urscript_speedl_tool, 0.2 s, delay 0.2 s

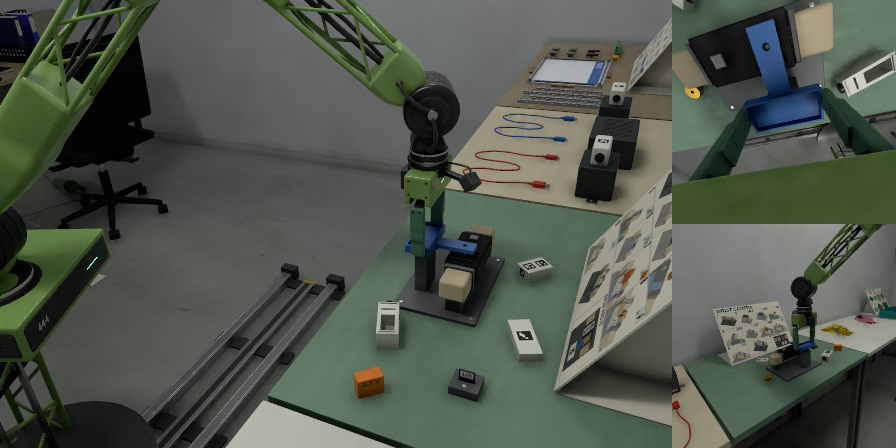R 130 533 890, 0 100 0, -45 0 -89, 91. Base. Camera 648, -3 49 87, 100 6 0

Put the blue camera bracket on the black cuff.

speedl(in_tool([-0.001, -0.001, 0.022, 0.00, 0.00, 0.00]), a=5)
rq_move(56)
set_base([0.000, 0.000, 0.00])
